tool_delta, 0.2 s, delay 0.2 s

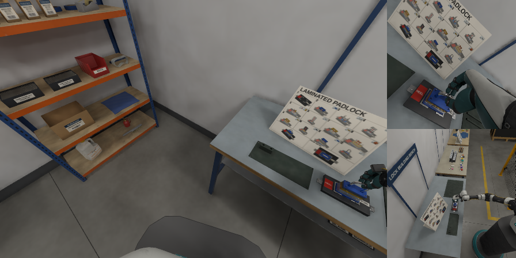R 691 576 239, 1 100 3, 61 -3 79, 8, tips 15 34 124, 23 57 125, 6 57 125, -10 43 56, -22 42 51. Base. Camera 691, 0 73 69, 100 0 0

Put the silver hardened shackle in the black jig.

R498500495500500500543t500479500i500523500m500523500r500498505l500499504 B500500500
